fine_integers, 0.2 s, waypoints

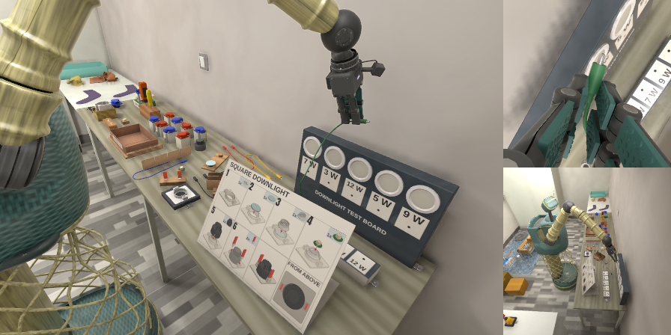R 844 -452 428, 40 -9 -91, -88 -33 -35, 11. Base. Camera 203 -853 685, 51 68 -53, 81 -58 4
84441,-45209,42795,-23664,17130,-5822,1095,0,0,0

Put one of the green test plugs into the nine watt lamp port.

83257,-48494,38030,-25988,14906,-5222,0,4,0,0
